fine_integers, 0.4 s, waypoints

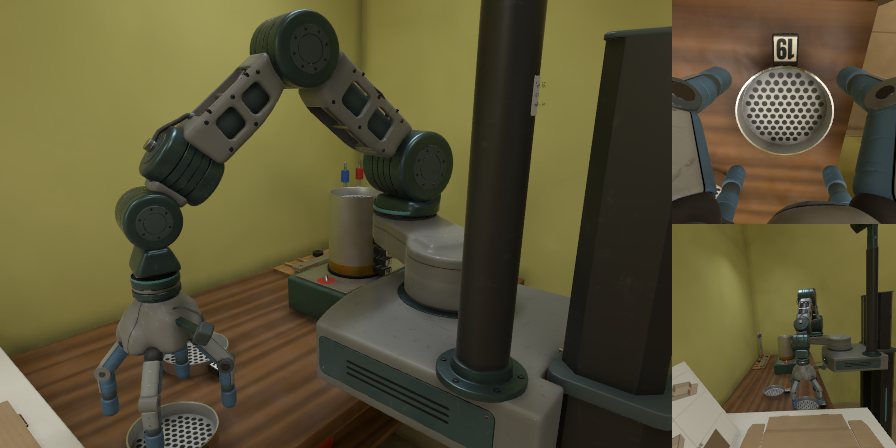R 314 309 73, -1 -1 -100, 67 74 -1, 138, tips 0 -78 157, 79 0 158, 0 79 157, -79 0 158. Base. Camera -235 577 478, 65 -72 -26, -74 -67 0
31424,30939,7294,-11354,-29278,167,13793,0,-7817,15729,7861,0,15773,0,7876,15746,-7879,0,15795,0,0,0

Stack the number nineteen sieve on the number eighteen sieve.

31389,31003,2305,-11346,-29270,63,13767,0,-7805,15730,7889,0,15769,0,7908,15742,-7875,0,15791,15,0,1
